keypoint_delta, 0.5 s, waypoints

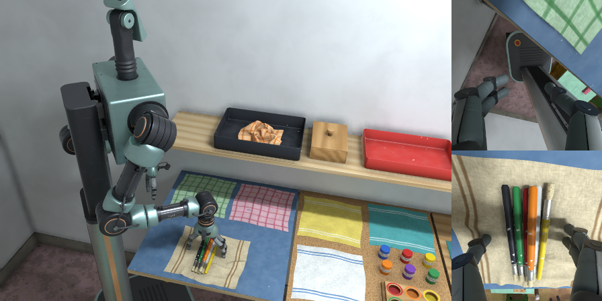R -48 1180 1051, 0 100 0, 98 0 -20, 119, tips 0 -68 145, 12 67 146, -12 68 146. L -304 1175 1375, -3 97 -25, 32 -23 -92, 59, tips 0 39 146, 12 -38 146, -12 -38 146. Base. Camera 1975, 1 56 83, 100 -2 0

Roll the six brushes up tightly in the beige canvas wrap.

R476501506512501517492498478t500500501i500499500m500499501 L500500500502499496499501504t500500500i500500500m500500500 B500500500
